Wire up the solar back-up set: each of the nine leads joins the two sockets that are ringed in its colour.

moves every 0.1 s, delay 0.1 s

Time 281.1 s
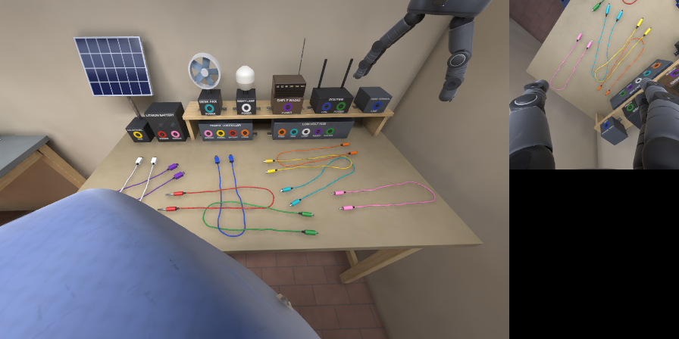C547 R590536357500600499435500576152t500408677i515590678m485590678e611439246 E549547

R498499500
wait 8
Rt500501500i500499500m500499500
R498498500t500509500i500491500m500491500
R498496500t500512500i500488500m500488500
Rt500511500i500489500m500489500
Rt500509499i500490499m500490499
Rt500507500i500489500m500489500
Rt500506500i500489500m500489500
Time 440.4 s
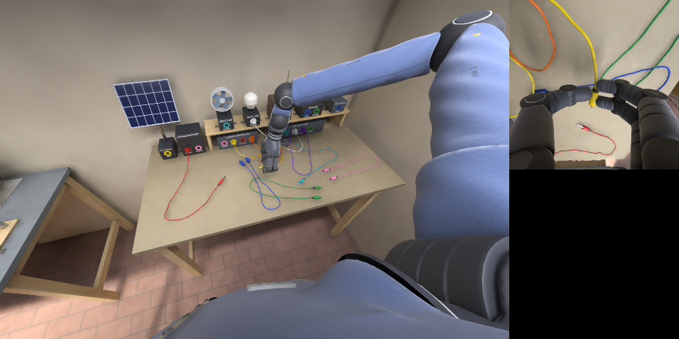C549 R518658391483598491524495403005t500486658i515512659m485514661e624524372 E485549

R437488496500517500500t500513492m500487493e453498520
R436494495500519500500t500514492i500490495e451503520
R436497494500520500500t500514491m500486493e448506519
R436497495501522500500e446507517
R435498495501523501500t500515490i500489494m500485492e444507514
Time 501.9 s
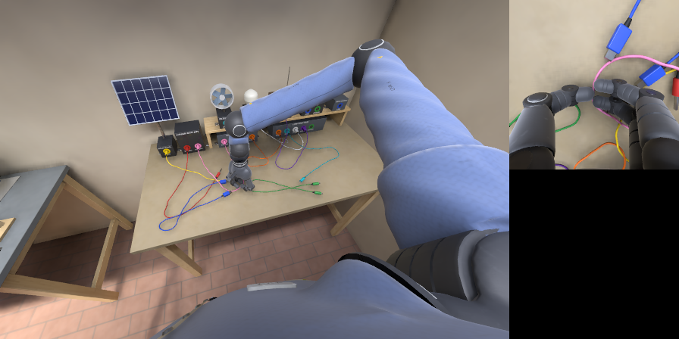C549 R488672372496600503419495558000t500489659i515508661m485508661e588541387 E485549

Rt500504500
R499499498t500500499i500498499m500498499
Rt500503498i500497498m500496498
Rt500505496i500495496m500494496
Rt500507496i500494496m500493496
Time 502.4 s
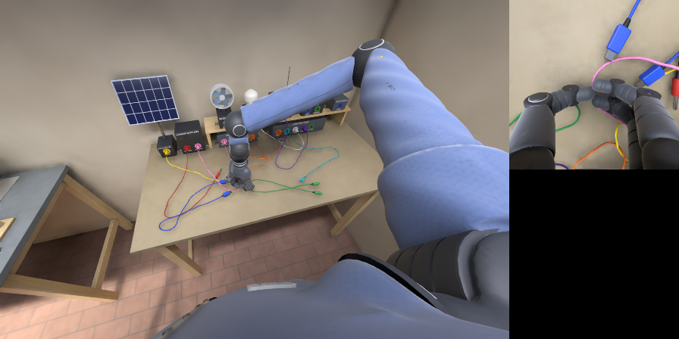C549 R488671372496600503419495558000t500490659i515506661m485507661e588541387 E485549

hold
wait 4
R499500499
hold
hold
R499493502
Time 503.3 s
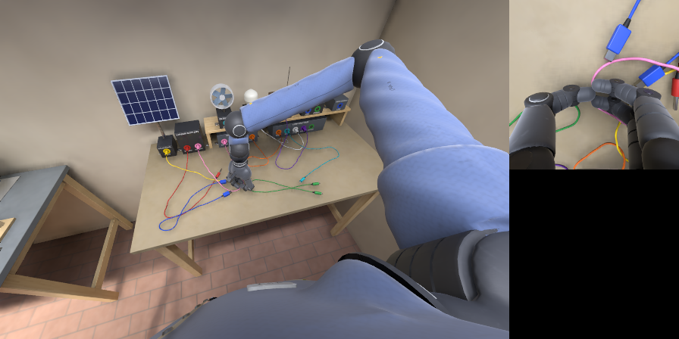C549 R488672372496600503419495558000t500491658i515506660m485506661e588541387 E485549

R499485506
R500475510
R502468513
R504463516e512477495
R506462517e514473493
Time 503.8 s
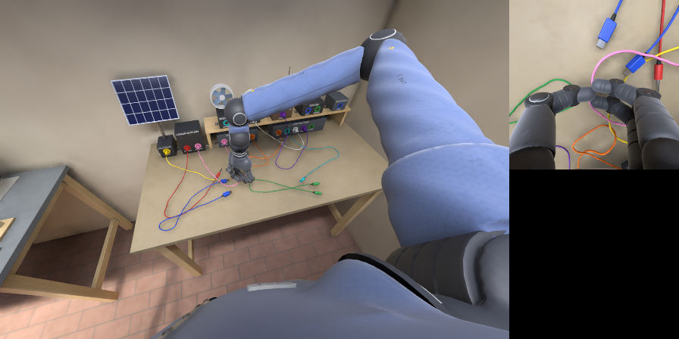C549 R488661377495600503419495558000t500491658i515505660m485505660e591536386 E485549

R509461518
R512464519
R515470524
R518480528
R521491531e521496493
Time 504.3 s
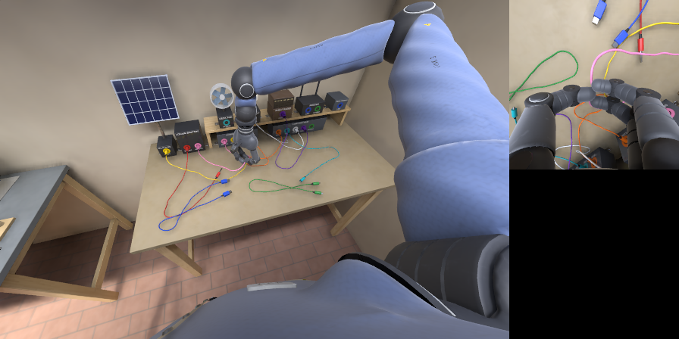C549 R495642390495600503419494558000t500491658i515505660m485505660e600523382 E485549

R523501533e520501494
R523511532e516509496
R522518529e512515498
R518525524e508518500
R514531518e506520501
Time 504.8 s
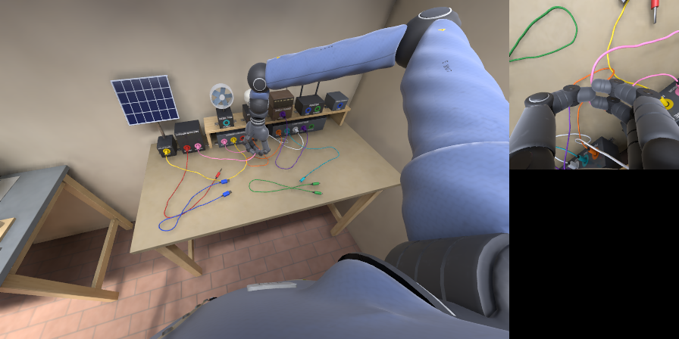C549 R507647407496600502419495558000t500491658i515505660m485505660e609525379 E485549

R510534512e503521502
R507533509e500522503
R505526506e501517502
R504519503
R502509501
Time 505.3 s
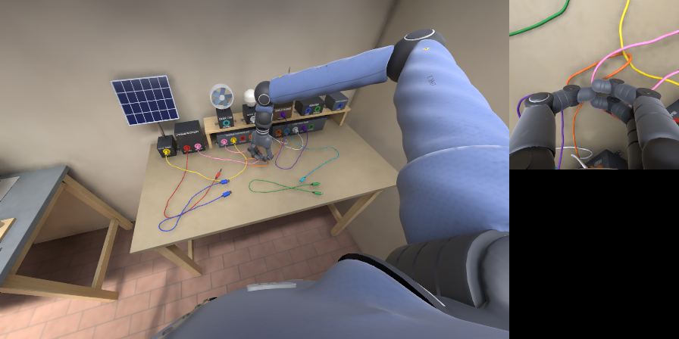C549 R512665413496600503419495558000t500491658i515505660m485505660e610535380 E485549

hold
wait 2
Rt500505497
Rt500497502i500504502m500504502
R499498499t500481508i500522508m500522508
Rt500468511i500535511m500535510
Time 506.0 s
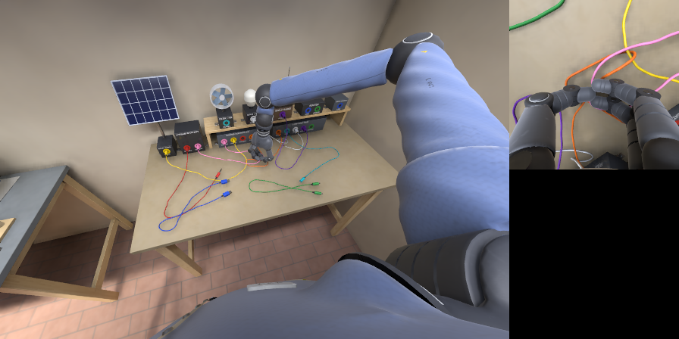C549 R513666414496600503419495558000t500491659i515505660m485505661e610536380 E485549

Rt500470509i500532509m500532509
Rm500520504
hold
hold
hold
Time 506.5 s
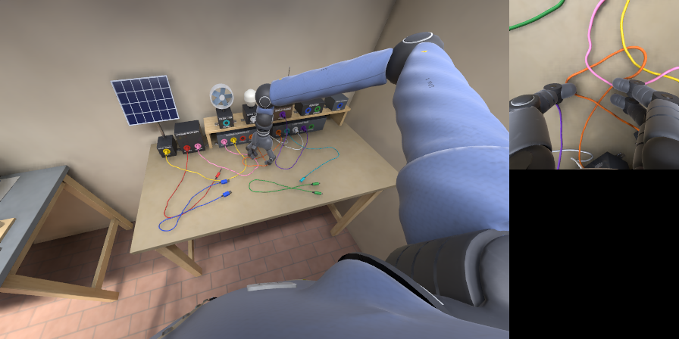C549 R513666414496600503419495558060t500458670i515540671m485541671e610536380 E485549

hold
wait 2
R499498499
hold
R500497499
hold
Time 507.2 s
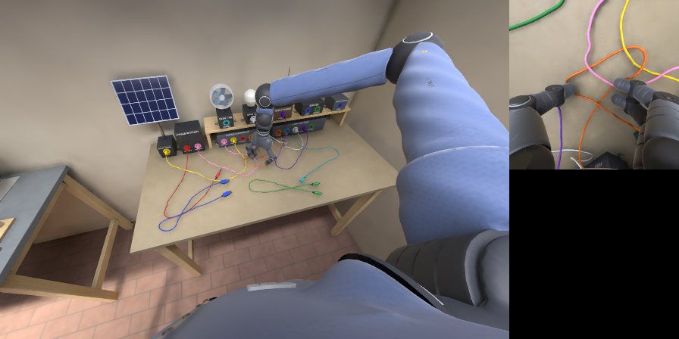C549 R512666414496600503419495558062t500457670i515541671m485541671e610536380 E485549

hold
hold
R499498499
hold
R499497498
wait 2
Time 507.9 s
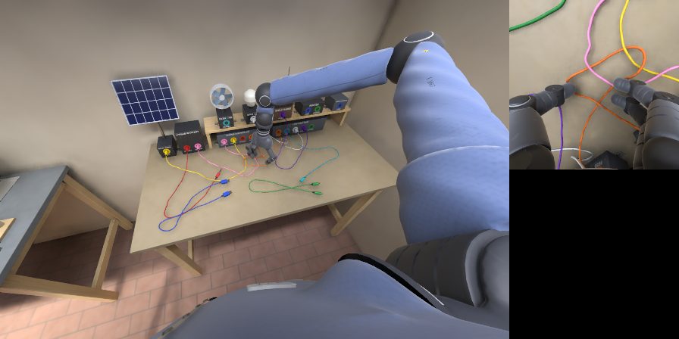C549 R513665414496600503419495558062t500457670i515541671m485541671e610536380 E485549

hold
R499498499
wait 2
R500498499
R500497499
R499493499
R499488499
R499476498
R499465498e504482496
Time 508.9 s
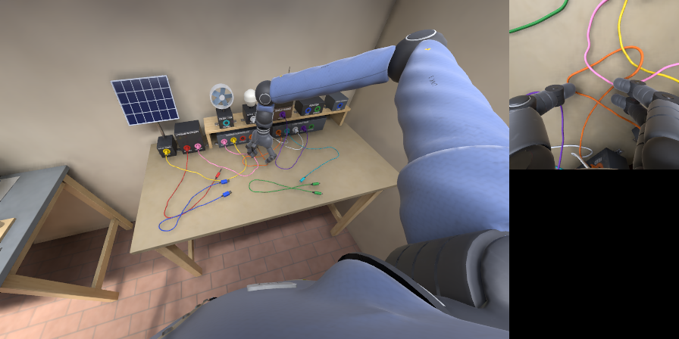C549 R513663414496600503419495558062t500457670i515541671m485541671e611534379 E485549

R500462499e502481496
R499467499e503484496
R499476499e503489497
R499481499
R499490499
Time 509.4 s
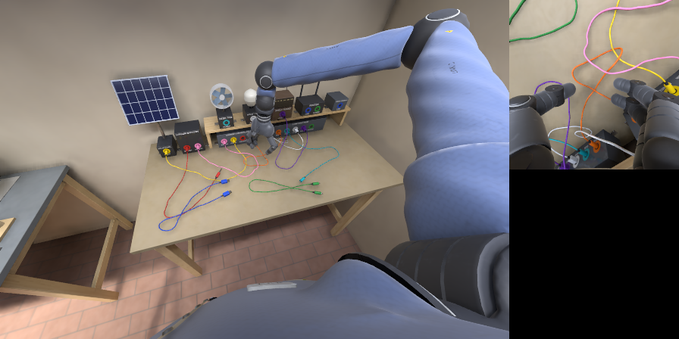C549 R513646414495600503419494558062t500457670i515541671m485541671e613525377 E485549

hold
hold
hold
hold
R500498498
hold
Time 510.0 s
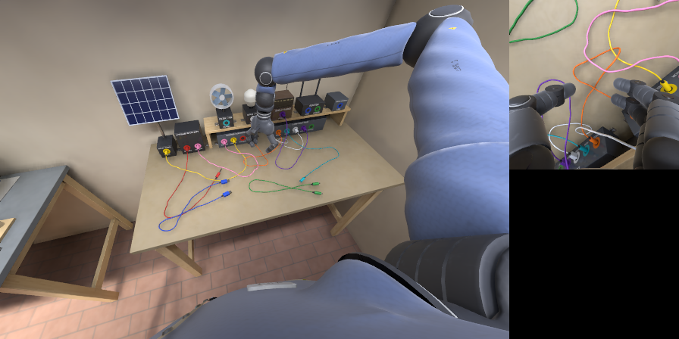C549 R512644414496600503419495558062t500457670i515541671m485541671e613524377 E485549

hold
hold
R507499494500493500500t500505495i500492489m500492489
R516500489501484500500t500512489i500489489m500489489
R522500486502477500500i500489491m500489491
R524500485502471499500i500491497m500491497e526496487
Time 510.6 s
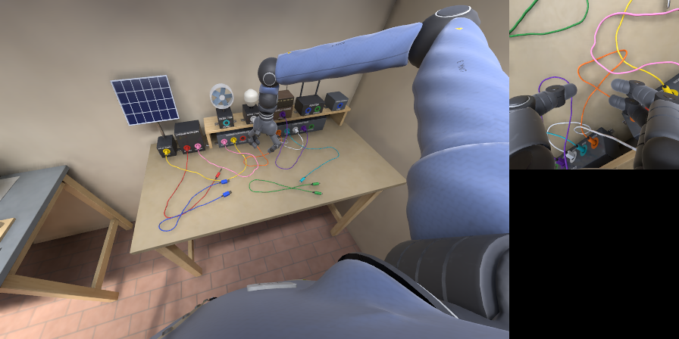C549 R516644412495600503413494548049t500462665i515534663m485534663e617524375 E485549

R526500484502463499500e528496485
R527500483503458500500t500502499e531499482
R526500484503457501500t500504500e531500481
R525501484502457501500e530502481
R524500486502457501500e529503481
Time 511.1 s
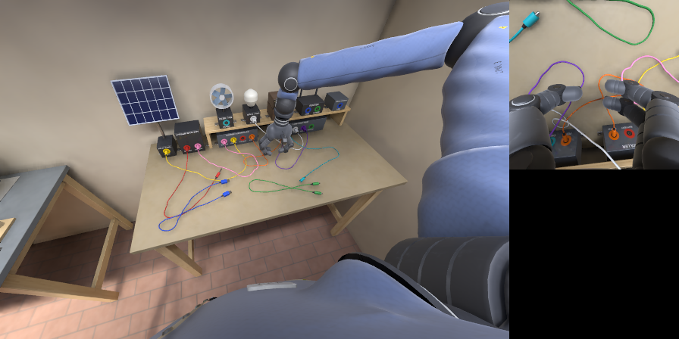C549 R530645404492600504402493480032t500471658i515525660m485525660e633522366 E485549

R523500486502457501500e528503481
R522500486502457502500e526503481
R522501487501457502500e524504482
R523501487501457502500e521503483
R523503486500457502500e517504486
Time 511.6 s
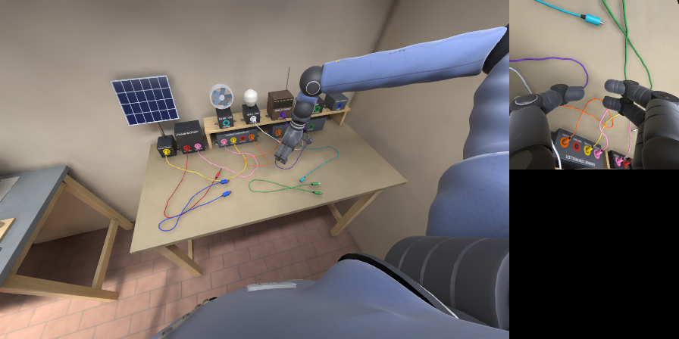C549 R543646397487599499448492415030t500473658i515525660m485525660e647523356 E485549

R522504486500457502500e515503488
R523507486500457502500e510504491
R523509486499458502500
R522513487499461502500e509515495
R520515488499465501500e506516498
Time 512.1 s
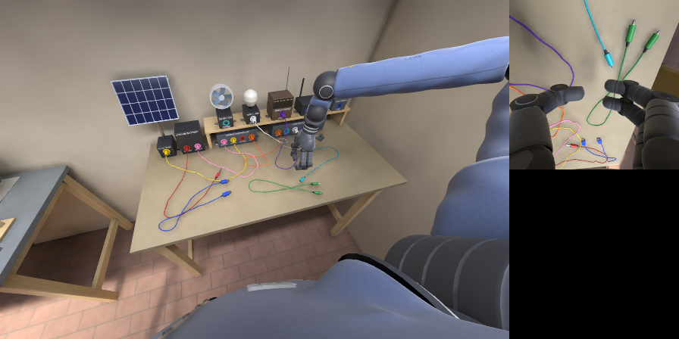C549 R556650389487598488526492404030t500473658i515525660m485525660e654524349 E485549

R517517490499472501500
R513517491499479500500
R510516492499487500500
R508514494500494500500
R505508496
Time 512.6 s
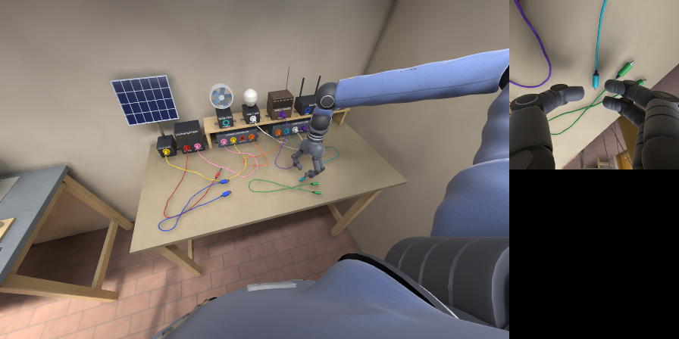C549 R564658384492598481567491426030t500473658i515525660m485525660e656529349 E485549

hold
hold
hold
hold
R499505498500499500500t500503500i500495500m500495500
R498512498500498499500e498511505
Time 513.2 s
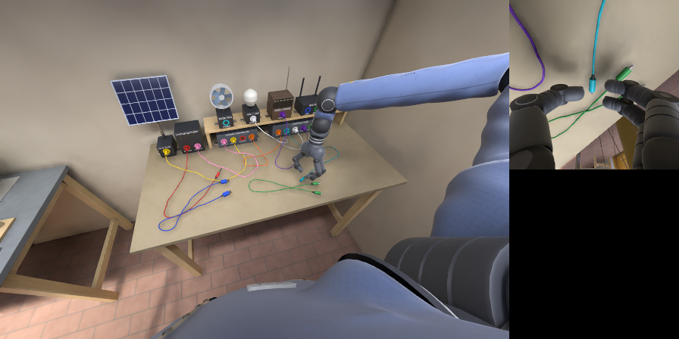C549 R566661383493598481569491428030t500473658i515525660m485525660e657531349 E485549

R498515498500498499500t500503500i500495500m500495500e498517505
R499515499t500503500e499516503
R499513498500499500500t500499500i500499500m500499500
R499510499t500503498i500496498m500496498
R499507499t500502500i500499500m500499500
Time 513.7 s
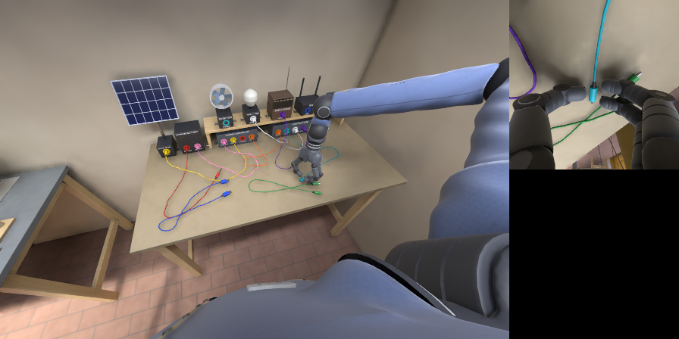C549 R566669383494598480571490430020t500477659i515520660m485520660e655537351 E485549

R499504499t500504499i500497499m500497499
Rt500506498i500495498m500495498
R500502498i500496499m500496498
Rt500503499i500498500m500498499
Rt500500501i500501501m500501500
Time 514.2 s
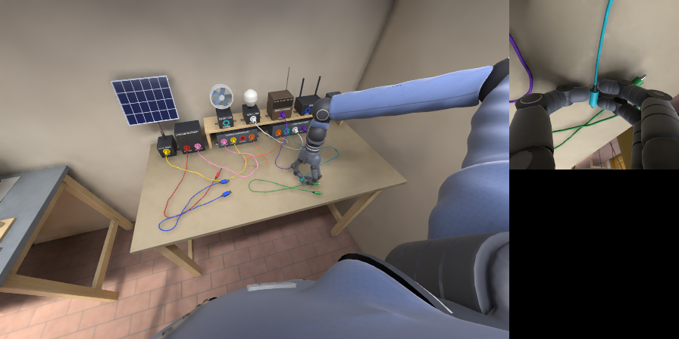C549 R566672383494598481571490430010t500483656i515515657m485515658e655538352 E485549

Rt500496503i500502503m500502502
Rt500499502i500500502m500499501
Ri500499502
Rt500501500i500498501m500497499
Ri500497501m500497499
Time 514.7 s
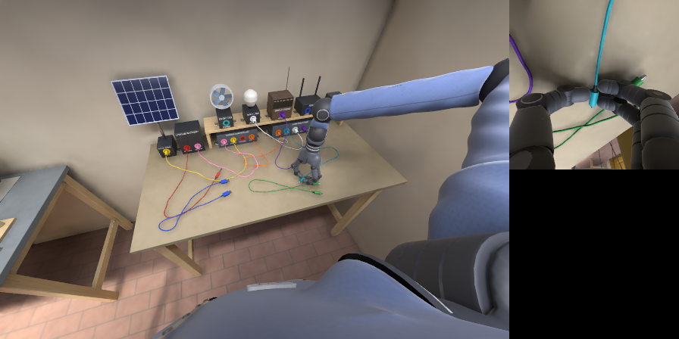C549 R566672383494598481571491430009t500483656i515515658m485515659e655538352 E485549

Rt500502500
hold
Rm500498500
Rt500502500i500498501m500497500
Rt500503499i500497500m500497499
Rt500504499m500496499
Ri500496500m500496498
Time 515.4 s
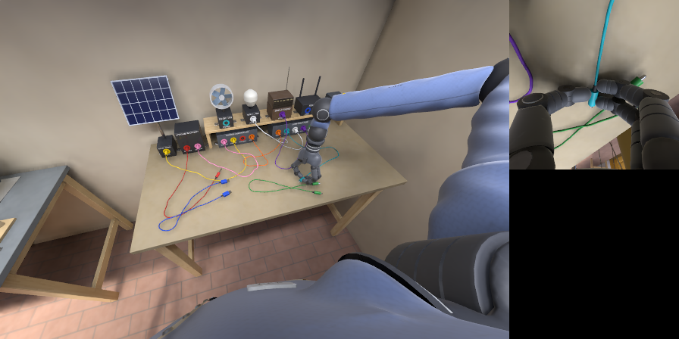C549 R566672383494598481571491430006t500484657i515513658m485513659e655538352 E485549

Rt500505498m500495498
Ri500495499
R499498499t500506498i500495499m500494498
R497492499i500494499
R495483500t500507497m500493497
